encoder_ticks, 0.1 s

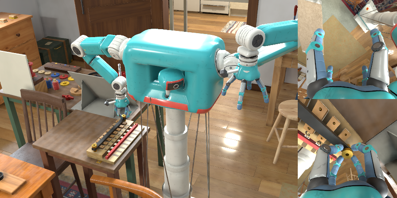R joints -31 80 -77 132 159 50 91, -92 -374 78, -1 1 -100, -100 -2 1, 32, tips 0 -22 123, 22 0 123, 0 23 123, -23 0 123. L joints 14 123 14 123 -48 94 -51, 269 379 559, 0 0 -100, 1 -100 0, 126, tips 0 73 123, 73 0 123, 0 -73 123, -73 0 123. Torso joints 630. Base. Camera 1318 573 1162, -76 -41 -50, -45 89 -6
1690,2964,1177,3547,3852,2612,3085,32,0,-22,123,22,0,123,0,23,123,-23,0,123,2204,3447,2209,3442,1506,3113,1465,126,0,73,123,73,0,123,0,-73,123,-73,0,123,630,0,0,2048

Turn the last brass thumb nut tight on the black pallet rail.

1690,2963,1177,3548,3852,2612,3085,37,0,-25,123,25,0,123,0,26,123,-26,0,123,2205,3447,2209,3442,1506,3113,1465,126,0,73,123,73,0,123,0,-73,123,-73,0,123,630,0,0,2048
